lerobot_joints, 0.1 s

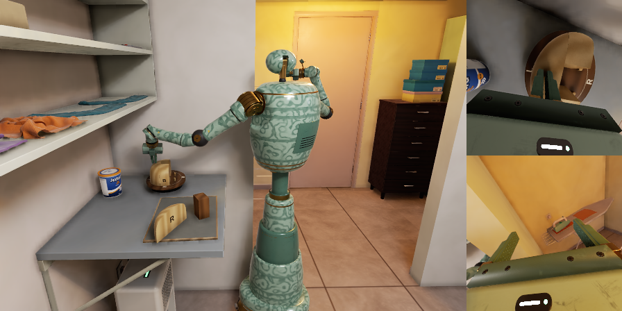R joints 7 60 58 135 -104 84 -7, 323 -359 644, 86 50 -7, 48 -86 -18, 110. L joints 39 34 18 50 65 -106 -32, 510 559 168, 34 -16 -93, -52 -85 -5, 6. Torso joints 628. Base. Camera -1029 1234 718, 73 -61 -31, -65 -76 -1
{"right_j1.pos": 7.0, "right_j2.pos": 59.6, "right_j3.pos": 57.7, "right_j4.pos": 134.6, "right_j5.pos": -104.5, "right_j6.pos": 84.3, "right_j7.pos": -6.7, "right_grip.pos": 100, "left_j1.pos": 39.4, "left_j2.pos": 34.0, "left_j3.pos": 18.1, "left_j4.pos": 50.4, "left_j5.pos": 65.1, "left_j6.pos": -105.9, "left_j7.pos": -31.7, "left_grip.pos": 5, "t1.pos": 628.0, "forward.pos": 0.0, "left.pos": 0.0, "turn_left.pos": 0.0}

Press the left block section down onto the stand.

{"right_j1.pos": 7.0, "right_j2.pos": 59.6, "right_j3.pos": 57.6, "right_j4.pos": 134.7, "right_j5.pos": -104.5, "right_j6.pos": 84.3, "right_j7.pos": -6.6, "right_grip.pos": 100, "left_j1.pos": 38.6, "left_j2.pos": 34.2, "left_j3.pos": 18.7, "left_j4.pos": 52.1, "left_j5.pos": 66.0, "left_j6.pos": -107.5, "left_j7.pos": -30.7, "left_grip.pos": 7, "t1.pos": 628.2, "forward.pos": 0.0, "left.pos": -0.1, "turn_left.pos": 0.0}
